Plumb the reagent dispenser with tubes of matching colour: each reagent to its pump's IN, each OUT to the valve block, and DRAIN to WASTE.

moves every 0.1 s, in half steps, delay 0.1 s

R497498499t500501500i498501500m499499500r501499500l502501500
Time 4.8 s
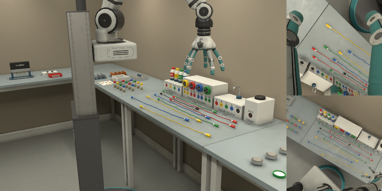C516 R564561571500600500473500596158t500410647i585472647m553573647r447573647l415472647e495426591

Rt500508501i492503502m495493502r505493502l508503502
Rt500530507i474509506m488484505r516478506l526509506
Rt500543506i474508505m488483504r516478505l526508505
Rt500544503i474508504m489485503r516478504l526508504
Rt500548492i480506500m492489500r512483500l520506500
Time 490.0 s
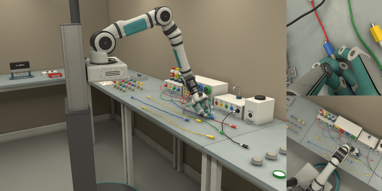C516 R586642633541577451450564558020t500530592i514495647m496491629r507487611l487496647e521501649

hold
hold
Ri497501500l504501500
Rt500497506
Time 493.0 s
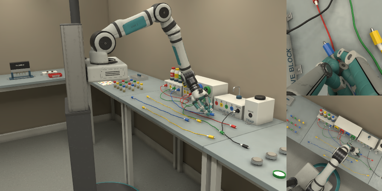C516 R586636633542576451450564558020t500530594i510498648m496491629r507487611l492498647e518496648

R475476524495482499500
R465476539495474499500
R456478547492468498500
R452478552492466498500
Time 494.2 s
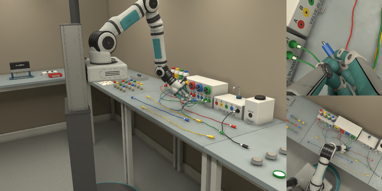C516 R563627667569569479430571504020t500530593i511497648m496491630r507488611l492498647e501484666

R472504566496464505500
R479506566496464505500
R493508567497466507500
R510512564498466508500
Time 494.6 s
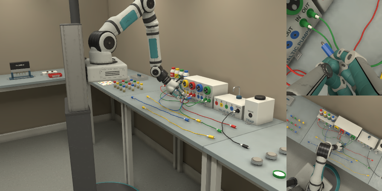C516 R558628684569572496429568481020t500531594i511497648m496491629r507487611l492499647e498484670

R529514557498466508500
R542512547498466508500
R545508536500472507500
R541504527500480504500
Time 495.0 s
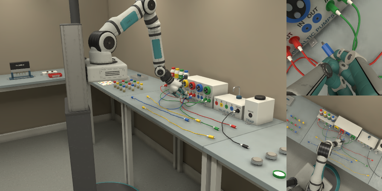C516 R565631694565576509431563465020t500530593i511497648m496491630r507488611l492499647e502487668

R535502519501488502500
R526500512
R513498506
hold
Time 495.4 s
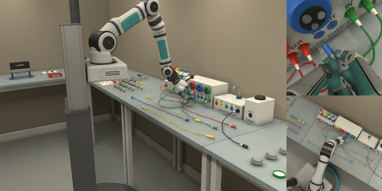C516 R572632699563577514433562460020t500531593i510497648m496491630r507487611l492499647e504489667

hold
hold
hold
R504498500502508508500
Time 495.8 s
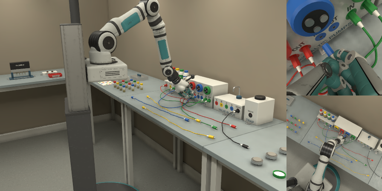C516 R572632699563577514433562460020t500530593i510497648m496491630r507487611l492499647e504489667

R509496504504512514500
R510496506504510511500
R509498504
R508498502
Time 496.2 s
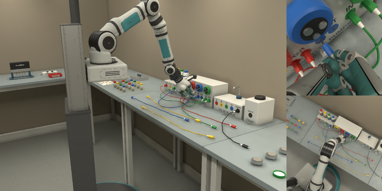C516 R574632700558581512426558466020t500531593i510497648m496491630r507487611l492499647e504489667

R505498501501500497500
R505498501506500487500
R508498502512500477500
R512498505518500471500i497499498
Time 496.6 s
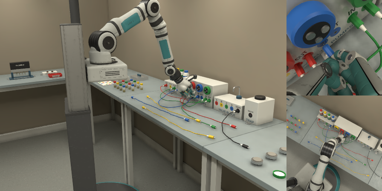C516 R575632701564575515431565468020t500530594i511499648m496491629r507487611l492502646e505491668

R514496508518500468500i496497498
R510496506513498478500t500497505i495495498l504496499
Rr504498493l501494501
R509494504502500496500i496496499
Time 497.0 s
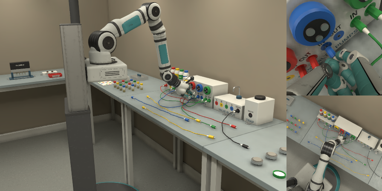C516 R576632701574564521441577474020t500530592i512500648m496491630r507487611l494505645e506495669

hold
hold
R509494507506500490500t500498508m491491484r505496483
R511494507510500482500
